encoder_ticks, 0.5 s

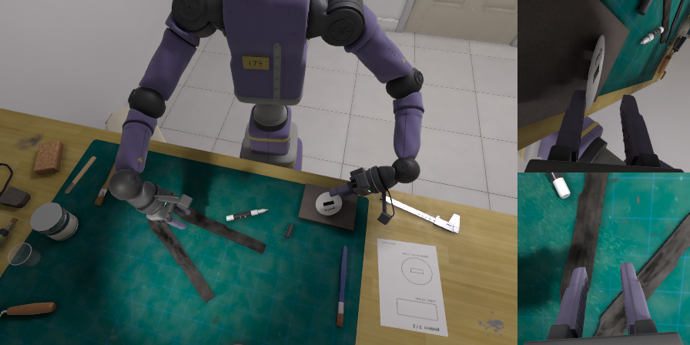R joints 49 33 -34 64 -108 88 -79, 428 -177 92, 1 45 -89, 100 -1 1, 28. L joints 4 52 -16 82 113 -68 -1, 303 210 55, 16 -81 -56, 23 -52 82, 30. Torso joints 369. Camera 687 71 788, -51 -9 -86, -12 99 -4
2602,2423,1665,2778,817,3048,1149,28,2098,2643,1861,2980,3333,1275,2040,30,369

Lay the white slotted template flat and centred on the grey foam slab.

2602,2424,1665,2779,817,3048,1150,28,2093,2647,1871,2953,3345,1257,2012,30,369
